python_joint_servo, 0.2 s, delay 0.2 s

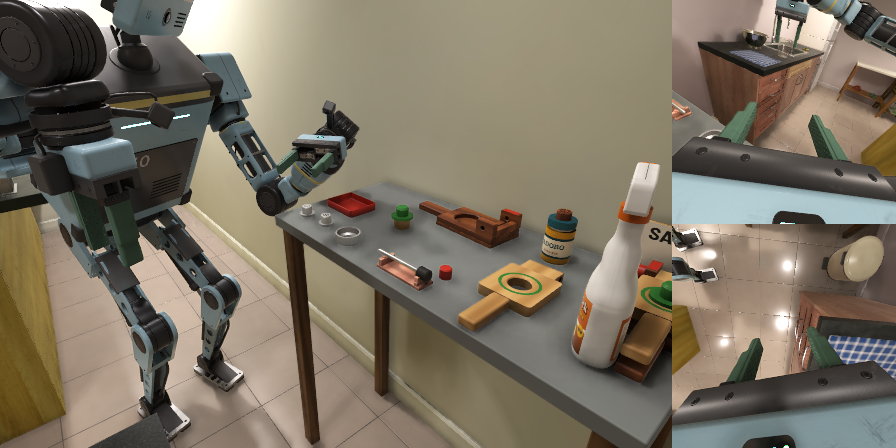R joints 135 42 -82 71 -87 106 118, 620 -332 166, 0 0 -100, 100 2 0, 63. L joints 64 3 4 110 79 -95 138, 530 86 130, 17 -97 -19, -99 -17 -1, 73. Torso joints 274. Base. Camera 1064 -499 366, -55 72 -42, 81 59 -4
right.servo_j([2.364, 0.732, -1.438, 1.232, -1.524, 1.850, 2.067])
right.gripper.move(0.063)
left.servo_j([1.110, 0.044, 0.073, 1.924, 1.384, -1.651, 2.411])
left.gripper.move(0.073)
torso.move(0.274)
base.move(0.000, 0.000, 0.000)

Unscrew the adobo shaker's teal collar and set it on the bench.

right.servo_j([2.364, 0.734, -1.438, 1.234, -1.524, 1.850, 2.067])
base.move(0.003, -0.007, 0.019)
